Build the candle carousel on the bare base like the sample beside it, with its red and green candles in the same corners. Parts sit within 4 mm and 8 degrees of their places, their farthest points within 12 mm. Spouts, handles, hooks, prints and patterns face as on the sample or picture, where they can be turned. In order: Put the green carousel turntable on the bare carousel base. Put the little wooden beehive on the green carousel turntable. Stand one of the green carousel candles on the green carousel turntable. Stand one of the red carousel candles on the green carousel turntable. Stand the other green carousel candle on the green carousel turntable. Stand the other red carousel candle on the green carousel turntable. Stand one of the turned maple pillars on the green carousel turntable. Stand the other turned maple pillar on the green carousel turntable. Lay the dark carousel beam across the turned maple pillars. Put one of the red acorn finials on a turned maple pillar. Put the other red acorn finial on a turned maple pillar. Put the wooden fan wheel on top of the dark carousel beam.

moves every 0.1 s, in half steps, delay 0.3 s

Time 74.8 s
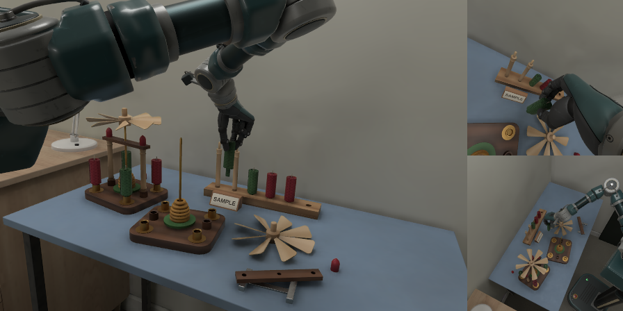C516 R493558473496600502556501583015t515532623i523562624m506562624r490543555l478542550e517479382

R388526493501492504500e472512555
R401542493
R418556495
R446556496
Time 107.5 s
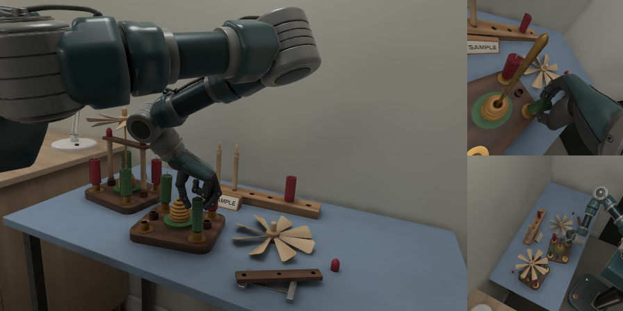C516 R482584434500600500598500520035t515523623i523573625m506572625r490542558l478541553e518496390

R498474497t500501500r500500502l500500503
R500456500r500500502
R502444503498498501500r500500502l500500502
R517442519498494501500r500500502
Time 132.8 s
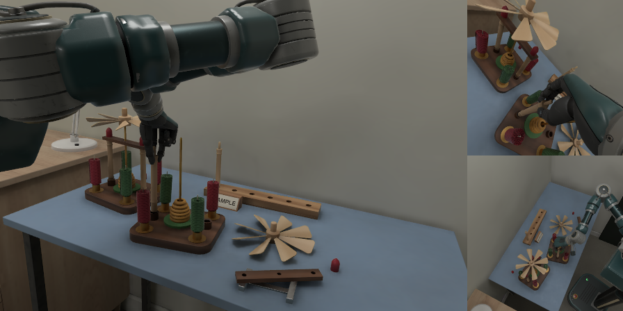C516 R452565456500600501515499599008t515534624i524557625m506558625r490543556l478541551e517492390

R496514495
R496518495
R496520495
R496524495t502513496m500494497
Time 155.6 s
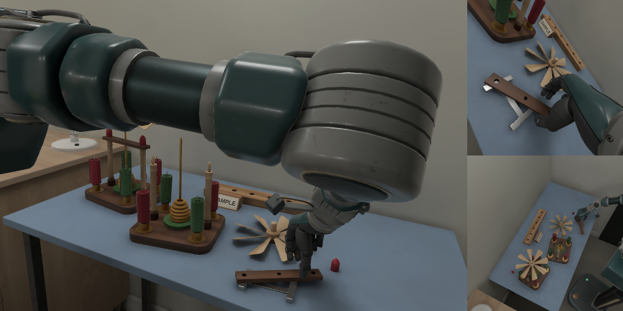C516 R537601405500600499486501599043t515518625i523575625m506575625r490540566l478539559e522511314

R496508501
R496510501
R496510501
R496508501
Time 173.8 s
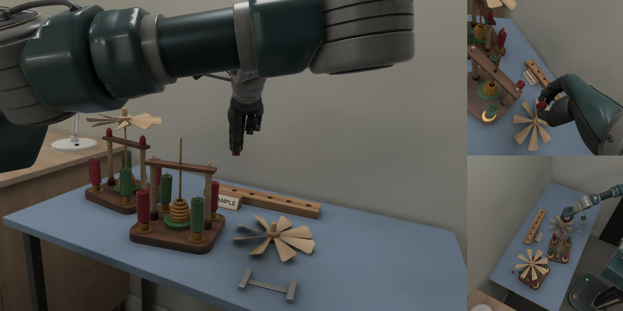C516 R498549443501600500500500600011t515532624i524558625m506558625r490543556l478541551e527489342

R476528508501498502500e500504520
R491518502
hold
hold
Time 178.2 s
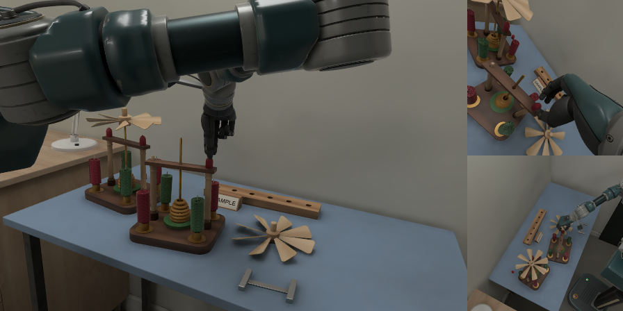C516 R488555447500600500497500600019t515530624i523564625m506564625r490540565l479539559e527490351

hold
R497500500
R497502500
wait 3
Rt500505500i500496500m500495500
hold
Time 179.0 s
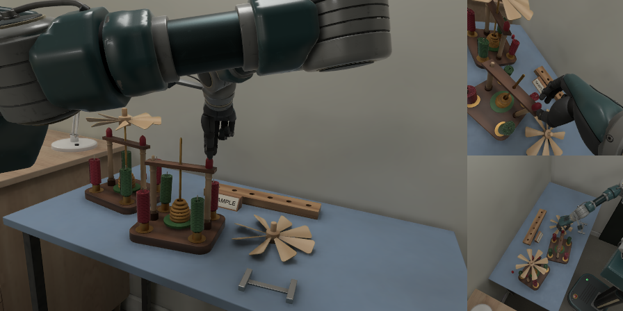C516 R488556447500600500497500600019t515530624i523564625m506564625r490540566l479539560e528490351

Rt500505500i500496500m500495500
Rt500504500i500495500m500495500
Rt500504500m500495500
Rt500504500i500495500m500495500
Rt500504500i500495500m500495500
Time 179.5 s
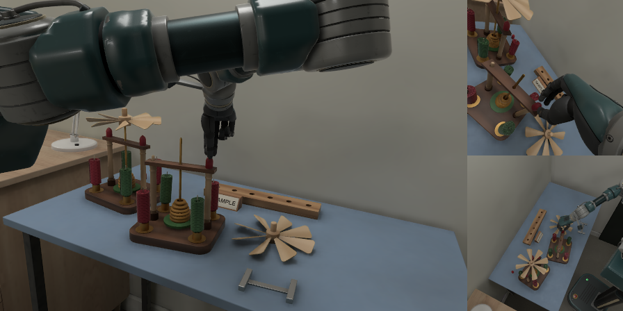C516 R488556447500600500497500600009t515535624i523559625m506558625r490540566l479539560e528490351

Rt500505500i500495500
R497504500t500504499i500498499m500498499
R497512500t501516494i498493497m499492496r500500498l500500498
R497518500t503527487i497487494m498486492r500500497l501500497
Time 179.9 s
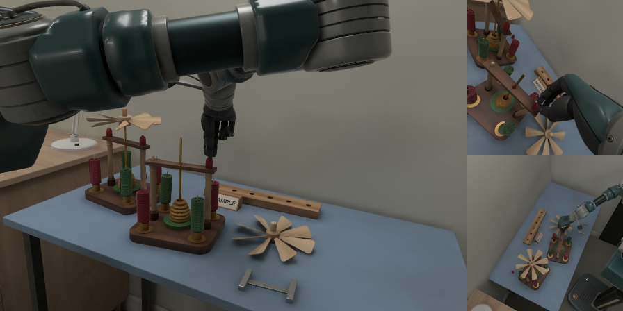C516 R488556447500600500497500600000t515540624i524553626m507552626r490540566l479539560e528490351

R497522500t502521491i498490496m499489495r500500497
R499526498t501514494i498493498m499494497r500500497l501501497
Rt500508497i498497499m498497499r500500497
Rt500505498i499499499m499499499r500501498l500501499
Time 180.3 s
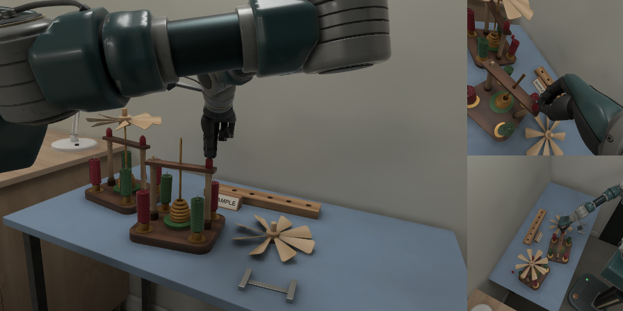C516 R488557448500600501497499600000t516544624i524550624m507548624r490540563l479539557e528491352

Rm500499500r500501500
hold
R496520495
R496514495
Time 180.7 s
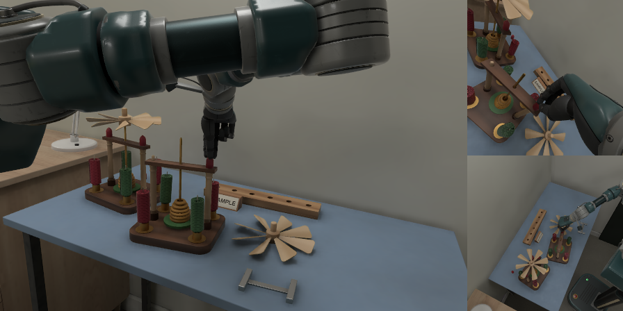C516 R488557448500600501497499600000t516544623i525553625m506548624r490541561l479540555e528491352

R496510495i498496499r500500501l500499501
R498504497
R498502497
hold
hold
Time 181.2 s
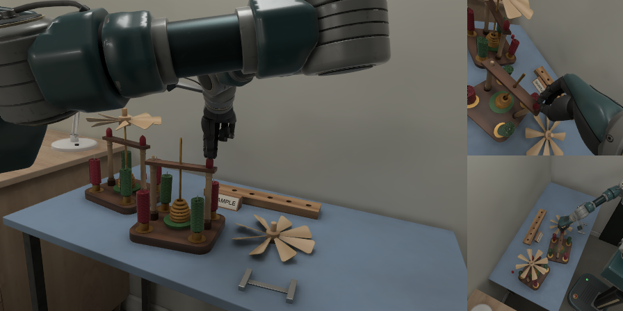C516 R488557448500600501497499600000t516544623i525553625m506549624r490541562l479540556e528491352

R495504494
R494504492
hold
R498504497
hold
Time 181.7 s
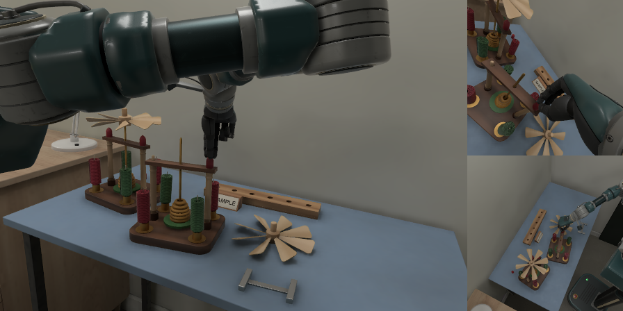C516 R488557447500600500497500600000t516543623i524553626m506549625r490541562l479539556e528491351

hold
R498488497t500503499i499497499m500500499e496486498
R502470499t499494501i500505500m500509501r500499502l500500502e495480494
R521454504500494500500t499484501i501510500m500513501r500499503
R546452510500488500500t499481501i500516500m500516501
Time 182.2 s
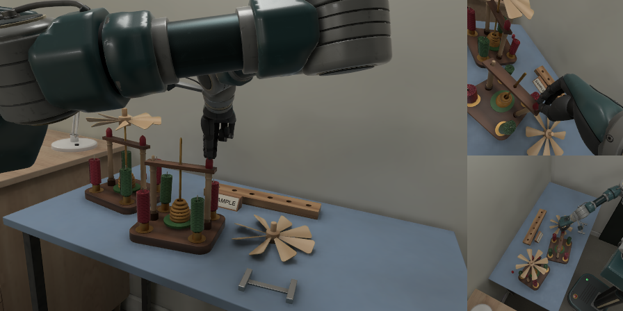C516 R488556447500600500497500600000t516543623i524552625m506550625r490541562l479539556e528490351

R571460516500482500500i500513500m500514500r500500502l500500502
R586474520500478500500t500493500
R593482522500478500500
R593482522499482498500
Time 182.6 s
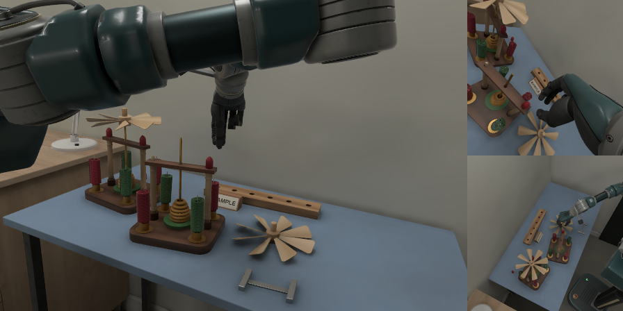C516 R495548448500600500491500600022t515528625i524565625m506564625r490540565l478539558e527488348

R580476522499486498500
R566470520502490499500e500500520
R541466514502496499500
R521468507
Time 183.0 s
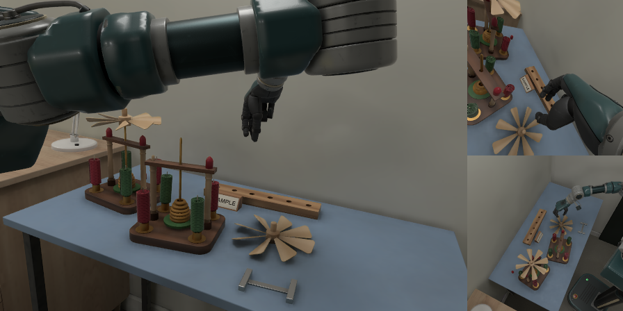C516 R515544453500600499478501598032t515524624i524570625m506571625r490540566l478539560e528491348

R504482502
hold
R497498500
hold
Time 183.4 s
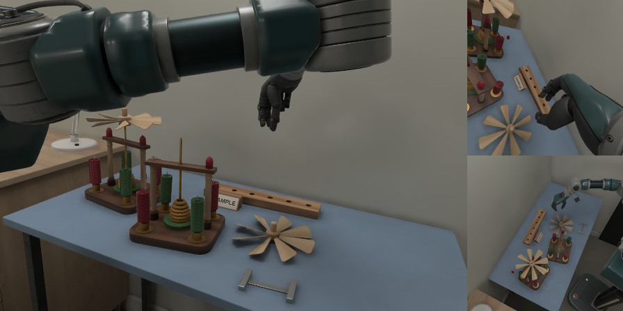C516 R523538456500600500475500597032t515523624i524570625m506571625r490540566l478539560e528490351

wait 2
B501500503
B503498510
B506496522
B510494534
B514493546
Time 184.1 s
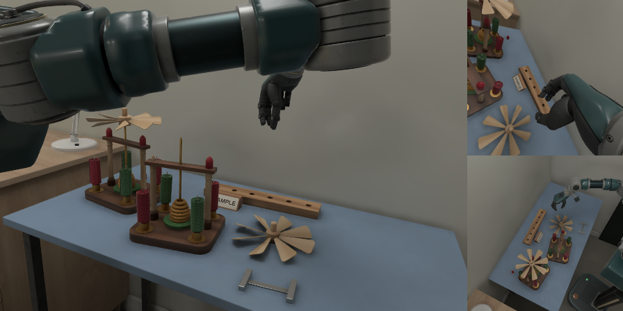C516 R522537457500600500474500597032t515523624i524570625m506571625r490540566l478539560e528490352

B517491555
B519490564
B520489570
B522489575
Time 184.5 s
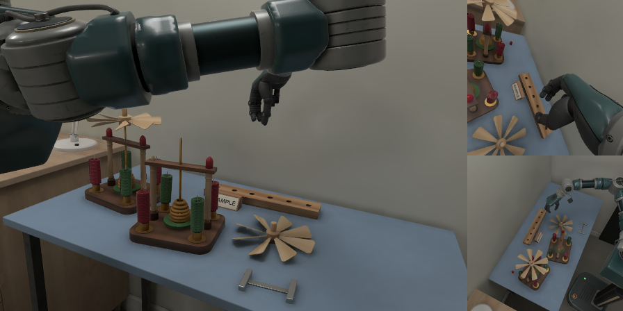C516 R515537474500600500463500593032t515523624i524570625m506571625r490540566l478539560e534490371

B523488579
B524488581
B524488581
B524488579
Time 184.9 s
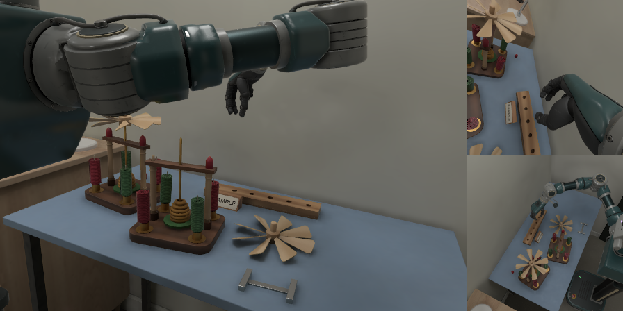C516 R498537500500600500444500583032t515523624i524570625m506571625r490540566l478539560e538490403

B523489576
B521489570
B518490563
B516491555
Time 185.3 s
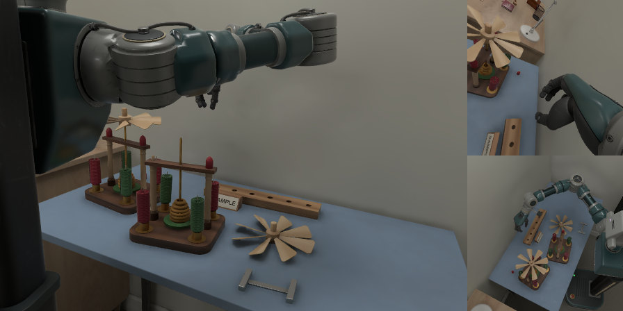C516 R477538521500600500428501569032t515523624i524570625m506571625r490540566l478539560e537490430

B513493545
B510495534
B507497523
B503498512
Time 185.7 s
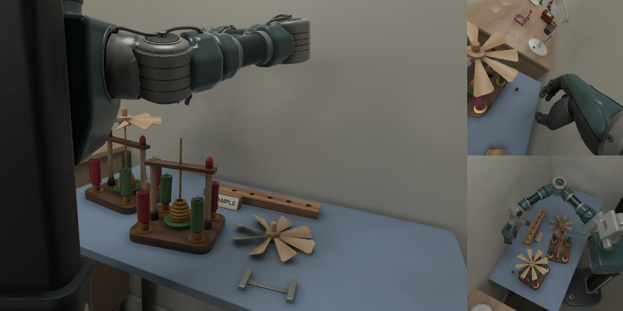C516 R455537535501600500417501555032t515523624i524570625m506571625r490540566l478539560e530490458

hold
hold
hold
hold
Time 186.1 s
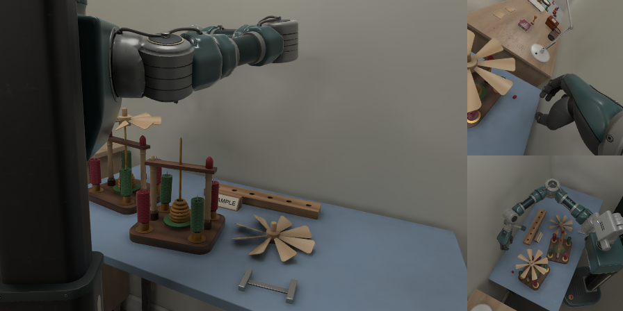C516 R448537539501600500414501550032t515523624i524570625m506571625r490540566l478539560e526490468

hold
hold
hold
R496516497500496500500
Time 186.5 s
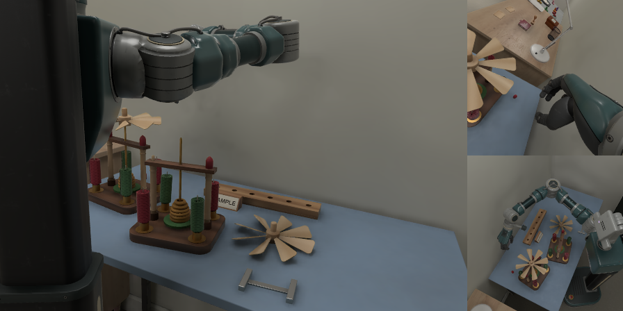C516 R448537539500600500414500550032t515523624i524570625m506571625r490540566l478539560e526490468

R492536499500490500500
R484562500500482500500
R475576503502474500500
R469584502500468500500e474544529
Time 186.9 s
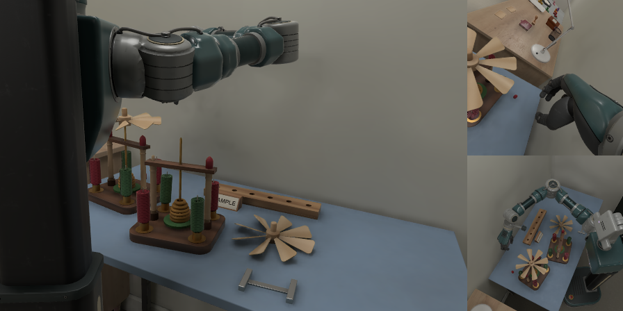C516 R447541539500600500412501547032t515523624i524570625m506571625r490540566l478539560e526492469

R465584503500464500500e463546535
R463578503500464500500e459550535
R461576503502464500500e455552534
R461574503502464500500e449550533
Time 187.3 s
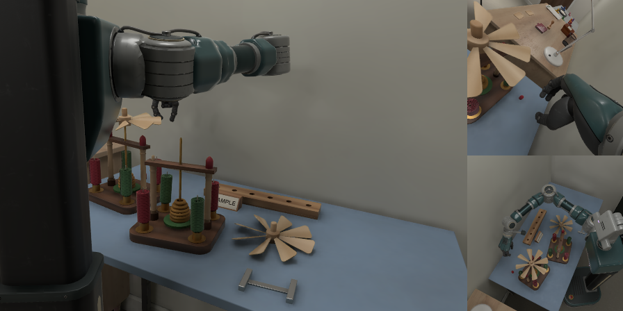C516 R443556540500600500405500531032t515523624i524570625m506571625r490540566l478539560e522498473

R461574505500462500500e439550534
R459578505500462500500e433554531
R457582504500464500500e428558527
R459584503500468500500e424558524
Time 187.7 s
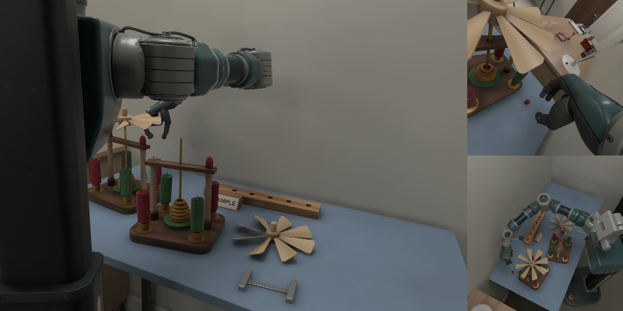C516 R434574541500600500400500501032t515523624i524570625m506571625r490540566l478539560e510510482

R465578503500472500500e425550518
R475560503502480500500
R486540500502488500500
R494518497
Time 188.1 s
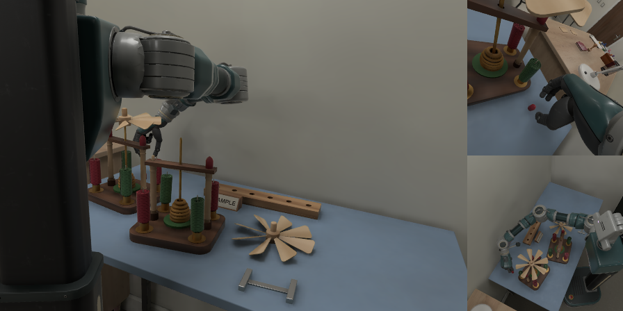C516 R426591542500600499403500477032t515523624i524570625m506571625r490540566l478539560e494522487

hold
R498498498
hold
R498502498
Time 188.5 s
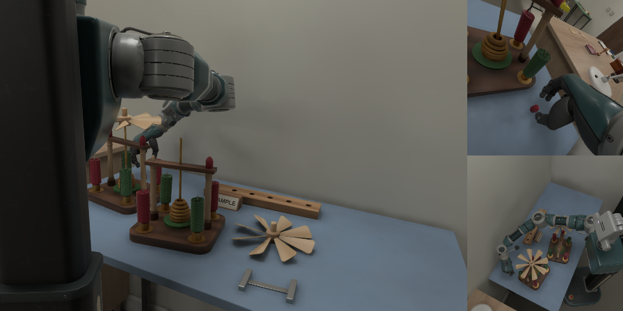C516 R424597543500600500404500472032t515523624i524570625m506571625r490540566l478539560e490525488

R498512500
R496524501
R496534501
R498540500
R498536498
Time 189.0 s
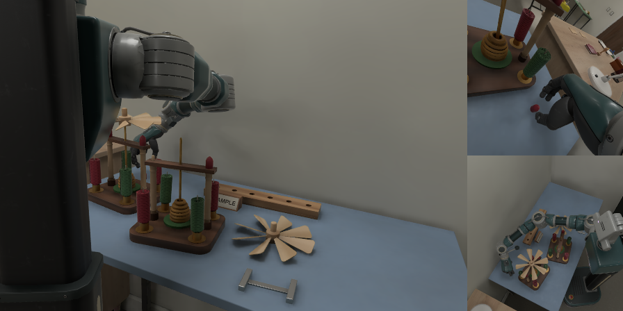C516 R424598543500600500404500472032t515523624i524570625m506571625r490540566l478539560e489526488

R498528498
R498514498
hold
hold
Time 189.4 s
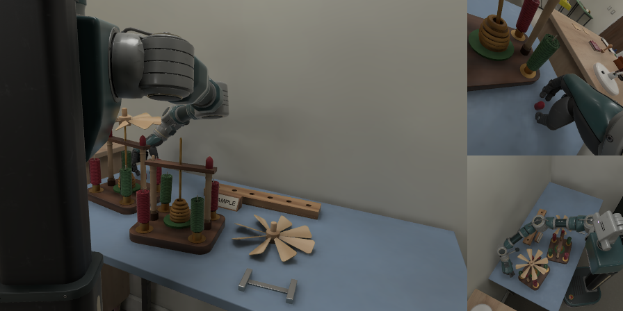C516 R423605544500600500404500472032t515523624i524570625m506571625r490540566l478539560e485531487

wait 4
R501498496
hold
hold
R498498498
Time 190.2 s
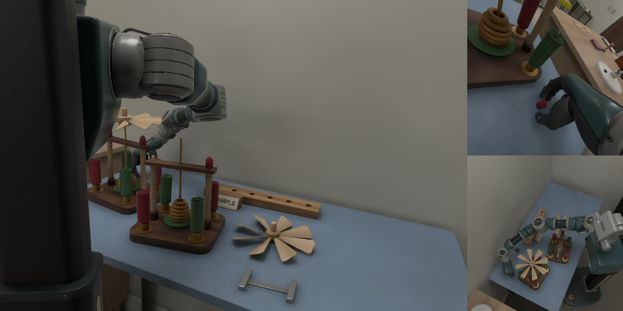C516 R423607544500600500404500472032t515523624i524570625m506571625r490540566l478539560e484532487

Rt500504500i500497500m500497500
Rt500506500i500495500m500495500
Rt500506500i500495500m500495500
Rt500505500i500495500m500495500
Rt500504500i500495500m500495500
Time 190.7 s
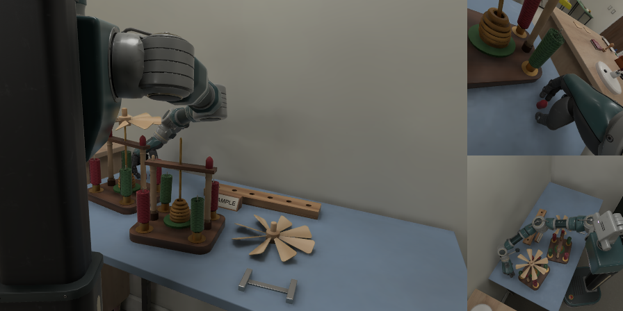C516 R424607544500600500404500472029t515525625i524568625m506569625r490540566l478539560e485532487

Rt500504500i500495500m500495500
Rt500504500i499494500m500495500
Ri499494500m500495500
Rt500502499i499498499m500499499
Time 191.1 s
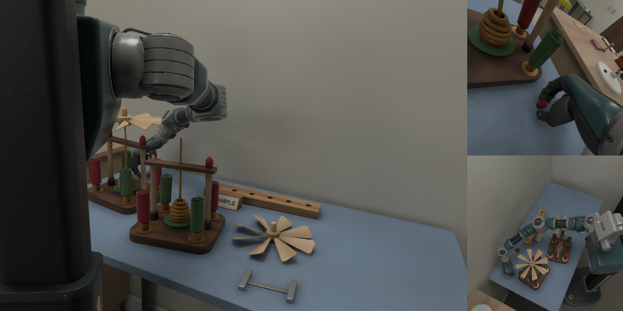C516 R424607544500600500404500472017t515531625i524563626m506563625r490540566l478539560e485532487

Rt501507498i499498499m500499499r500500499l501500499
Rt501512496i499496498m500497498r500500497l501500497
Rt501513496i499494498m500495498
Rr500500497l501500497
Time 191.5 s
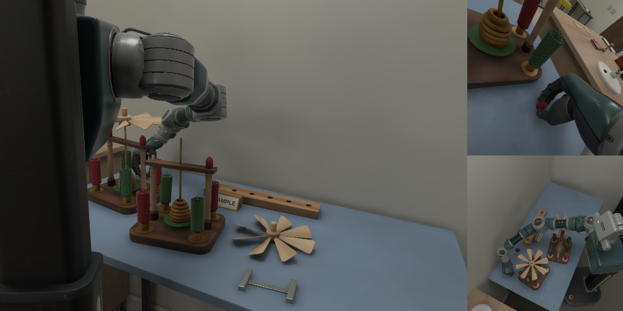C516 R424607544500600500404500472013t515532625i524559626m506560625r490540566l478539560e485532487

Ri499493498m499494498r500500497l501500498
Rl500500498
Rr499500497l500500498
hold
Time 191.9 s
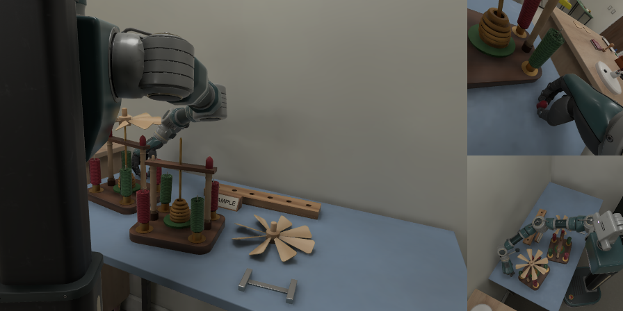C516 R424607544500600500404500472011t515534624i524559626m507560625r491540563l479539556e485532487

R498496498r500500497l500501498
R498480498
R498462498
R502436498500504500500r500501498l500501498e524462505
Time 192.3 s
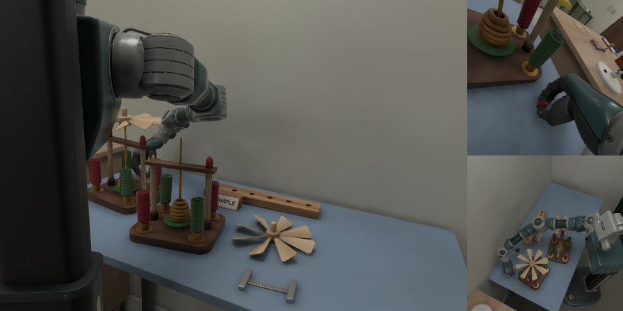C516 R424607544500600500404500472011t515534624i524559626m506559625r490540560l479539554e485532487

R508418497500510500500e538452505
R516404500500522500500e555444497
R524402499500530500500r499502499l500501499e564442490
R533404498500536500500
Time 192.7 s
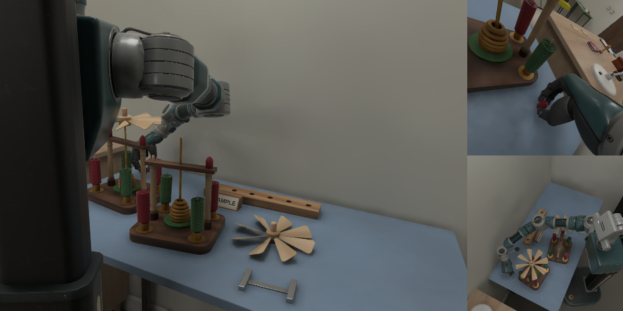C516 R424600544500600500404500473011t515534624i524559626m506559625r490540558l479541552e488528488

R535412497500538500500
R535418495500538500500
R536420491500538500500
R536420487500536500500e553442469
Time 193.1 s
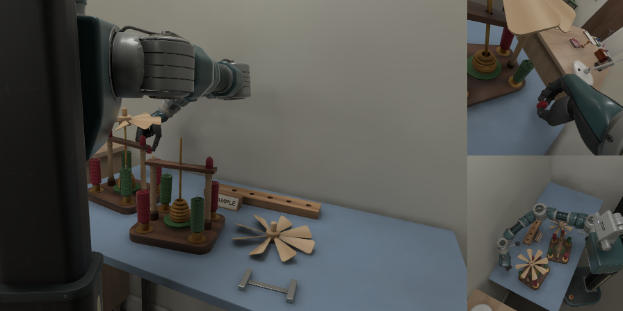C516 R429580544500600500400500492011t515534624i524559626m506559625r490542556l478542551e502515485

R538418485498536500500
R539414481498538500500
R537412479500538500500
R535414477500534498500
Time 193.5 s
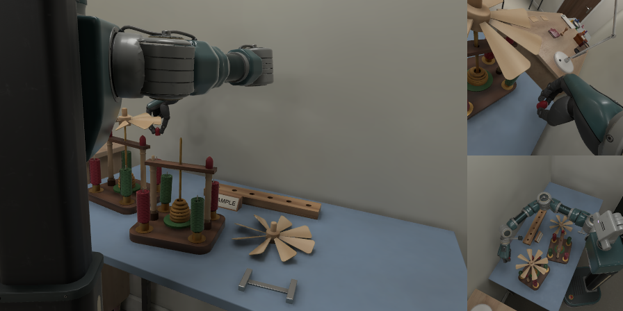C516 R438562542500600500403500523011t515534624i524559626m506559625r490542556l478542551e517501477

R531418478498528498500e531458464
R522436483498520500500e522470473
R512456489500512500500e512480484
R505478495
